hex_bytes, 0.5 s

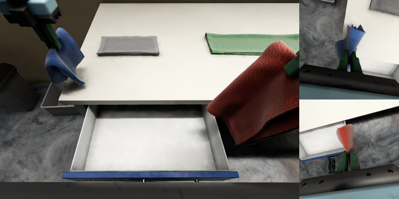R 239 156 168, 0 100 4, 100 0 0, 8. L -280 251 363, 0 100 0, 100 0 -1, 9. Base. Head 0 56. Camera 1207, 0 83 56, 100 0 0

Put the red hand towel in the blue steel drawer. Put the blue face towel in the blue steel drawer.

7DE7079DD7E37B7804FDE800800800800800800F29800800800800800
